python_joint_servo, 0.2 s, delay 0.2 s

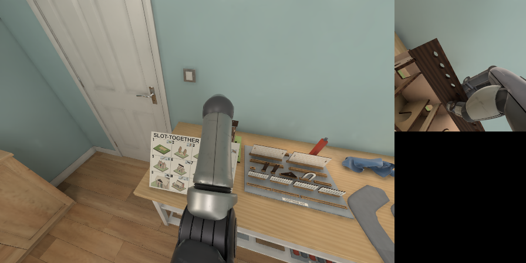R joints -13 119 104 62 -56 -20 51, 93 -796 180, -27 -14 -95, -1 -99 14, 0, tips 13 34 104, 20 45 105, 4 45 106, -9 36 47. Torso joints 795. Base. Head -75 40. Camera 73 -84 677, 20 -74 -64, -96 -27 0
arm.servo_j([-0.233, 2.083, 1.810, 1.083, -0.972, -0.352, 0.883])
arm.gripper.move(0.000)
arm.move_thumb(0.013, 0.034, 0.104)
arm.move_index(0.020, 0.045, 0.105)
arm.move_middle(0.004, 0.045, 0.106)
arm.move_ring(-0.009, 0.036, 0.047)
torso.move(0.795)
base.move(0.000, 0.000, 0.000)
head.move(-1.301, 0.698)

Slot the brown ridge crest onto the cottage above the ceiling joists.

arm.servo_j([-0.073, 2.025, 1.805, 0.975, -0.917, -0.503, 0.676])
arm.move_thumb(0.017, 0.060, 0.091)
arm.move_index(0.017, 0.031, 0.098)
arm.move_middle(0.004, 0.033, 0.099)
head.move(-1.299, 0.699)
